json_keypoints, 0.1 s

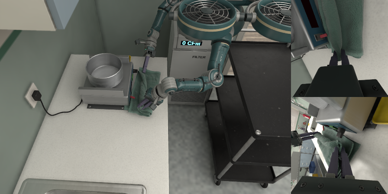R 395 218 948, 19 86 -48, 27 -52 -81, 6. L 393 477 961, 53 -11 -84, -82 19 -54, 9. Camera 338 1072 1796, 4 -62 -79, -100 -5 0
{"right": {"points": [372.3, 114.8, 1005.1, 391.8, 224.2, 958.1, 398.8, 210.8, 937.1]}, "left": {"points": [329.7, 490.3, 1062.0, 381.3, 479.5, 953.2, 404.9, 474.1, 968.8]}}

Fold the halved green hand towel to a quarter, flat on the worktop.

{"right": {"points": [372.8, 120.1, 1001.8, 392.8, 228.7, 953.0, 397.5, 214.5, 930.7]}, "left": {"points": [329.8, 490.2, 1062.2, 381.9, 479.1, 953.8, 403.9, 474.1, 968.2]}}
